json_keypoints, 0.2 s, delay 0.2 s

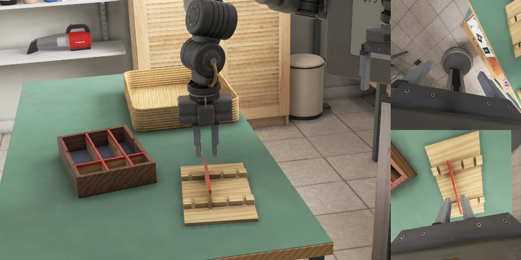R 568 -218 947, 0 0 -100, -67 74 0, 24. L 372 106 1088, 0 0 -100, 0 -100 0, 110. Base. Camera 1557 596 1511, -71 -60 -37, -63 77 -4
{"right": {"points": [567.9, -217.7, 1066.6, 582.3, -234.0, 946.6, 552.8, -201.5, 946.7]}, "left": {"points": [371.9, 106.6, 1207.5, 372.0, 41.5, 1087.6, 371.8, 171.5, 1087.5]}, "base": [0.0, 0.0, 0.000]}

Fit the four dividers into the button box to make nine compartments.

{"right": {"points": [566.7, -219.8, 1033.2, 581.1, -236.1, 913.2, 551.5, -203.6, 913.2]}, "left": {"points": [372.0, 106.4, 1207.3, 372.1, 41.4, 1087.3, 371.9, 171.4, 1087.2]}, "base": [0.1, 0.0, 0.000]}
